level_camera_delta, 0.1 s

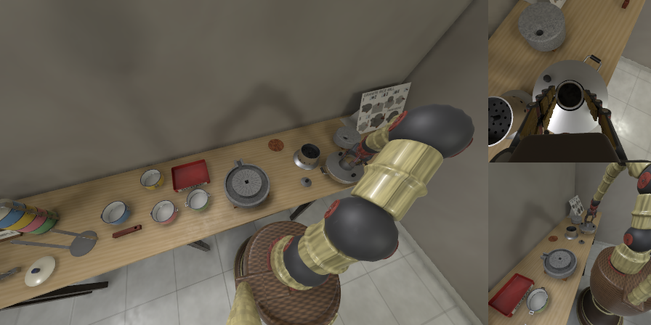R 621 791 520, 27 91 31, 74 0 -67, 62. Head -9 57. Camera 943, 0 84 54, 100 0 0

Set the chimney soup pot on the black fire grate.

R500486501500500500485
